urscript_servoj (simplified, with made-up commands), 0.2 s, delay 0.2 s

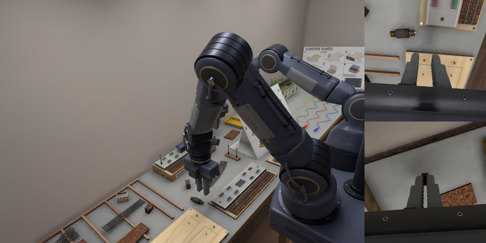R joints -14 69 -24 56 0 51 14, 666 -158 51, 14 -3 -99, -16 -99 0, 5. L joints 21 23 11 125 -43 37 -62, 353 274 101, 0 0 -100, -100 -5 0, 19. Torso joints 484. Base. Camera -145 753 720, 68 -57 -46, -68 -73 -10
right: servoj([-0.2482, 1.2123, -0.4180, 0.9695, 0.0042, 0.8846, 0.2467])
right: rq_move(243)
left: servoj([0.3611, 0.3959, 0.1925, 2.1821, -0.7498, 0.6437, -1.0843])
left: rq_move(210)
set_torso([0.484])
set_base([0.000, 0.000, 0.0000])

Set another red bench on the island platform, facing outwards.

right: servoj([-0.5656, 1.1139, -0.5830, 1.1762, 0.0912, 0.9255, 0.7560])
right: rq_move(241)
set_base([0.000, 0.000, -0.0002])
